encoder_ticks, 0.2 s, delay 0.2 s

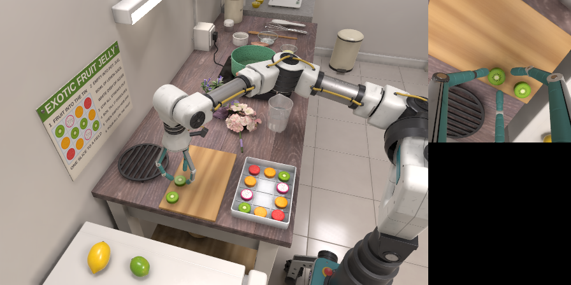R joints 108 2 -91 71 100 -93 -29, 662 107 53, -1 0 -100, -14 99 0, 49, tips 0 -30 200, 27 16 200, -27 16 200. Torso joints 251. Base. Camera 303 640 808, 30 -66 -69, -91 -41 0
3273,2076,1008,2857,3186,994,1715,49,0,-30,200,27,16,200,-27,16,200,251,0,0,2048

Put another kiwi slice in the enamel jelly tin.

3268,2073,1004,2847,3176,1002,1708,49,0,-30,200,27,16,200,-27,16,200,251,0,0,2048
